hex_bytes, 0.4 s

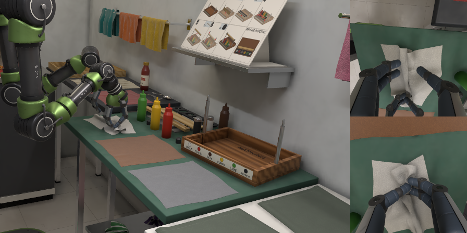R -196 512 1508, -1 100 0, -85 -1 -52, 0, tips 0 -4 141, 12 7 144, -12 7 144. L -266 474 1621, -1 100 0, 86 1 52, 33, tips 0 26 145, 12 -24 146, -12 -24 146. Base. Camera 532, 3 28 96, 100 -10 0

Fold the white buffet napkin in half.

800800800800800800FFF8008008008008008008008008008187F38348038007E4AB48008328018007C28018007C2801800800800
